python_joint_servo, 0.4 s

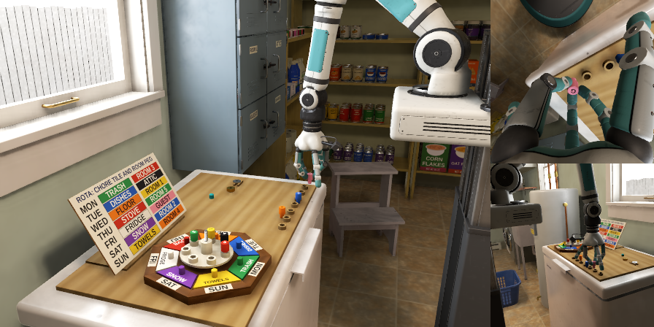R joints 16 40 132 0 8 -21, 402 -97 75, 0 0 -100, 100 10 0, 15, tips 0 -14 147, 104 -34 136, 10 14 146, -9 13 147, -104 -34 136. Torso joints 861. Base. Camera 162 1226 568, 31 -89 -32, -94 -33 -1
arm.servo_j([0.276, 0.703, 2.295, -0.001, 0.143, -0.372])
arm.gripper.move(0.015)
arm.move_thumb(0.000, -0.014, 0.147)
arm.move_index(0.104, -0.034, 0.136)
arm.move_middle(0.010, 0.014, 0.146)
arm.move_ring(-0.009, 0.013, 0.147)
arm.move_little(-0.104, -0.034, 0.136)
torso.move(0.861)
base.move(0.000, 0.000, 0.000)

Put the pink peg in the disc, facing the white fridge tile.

arm.servo_j([0.007, 0.639, 2.266, -0.019, 0.237, -0.208])
arm.gripper.move(0.000)
arm.move_thumb(0.000, -0.004, 0.141)
arm.move_index(0.097, -0.031, 0.142)
arm.move_middle(0.005, 0.008, 0.142)
arm.move_ring(-0.003, 0.005, 0.142)
arm.move_little(-0.093, -0.031, 0.143)
